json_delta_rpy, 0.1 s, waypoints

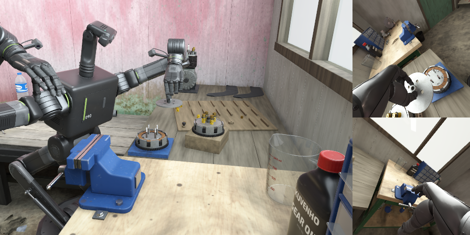R 330 -377 303, 34 0 -94, 94 1 34, 96, tips 15 -12 123, 21 106 124, 4 106 125, -13 107 122, -28 104 102. L 471 74 204, 0 1 -100, -41 91 1, 6, tips 15 -32 124, 15 -62 125, 7 -45 63, -10 -42 56, -22 -42 51. Base. Camera 1056 -906 541, -46 82 -34, 87 50 2

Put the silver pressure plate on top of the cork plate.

{"right": {"position": {"x": -0.9, "y": 0.6, "z": 0.9}, "rotation": {"roll": 0.2, "pitch": 0.3, "yaw": -0.4}}, "left": {"position": {"x": -19.8, "y": -45.9, "z": -10.0}, "rotation": {"roll": -0.2, "pitch": -0.1, "yaw": -1.5}, "grip": 0.00, "thumb": {"thumb_x": 0.9, "thumb_y": -12.3, "thumb_z": -4.1}, "index": {"index_x": 1.9, "index_y": 12.4, "index_z": -4.1}, "middle": {"middle_x": 0.0, "middle_y": 0.0, "middle_z": -0.1}, "ring": {"ring_x": -0.5, "ring_y": 0.5, "ring_z": 0.5}, "little": {"little_x": 0.8, "little_y": 1.3, "little_z": 1.2}}}
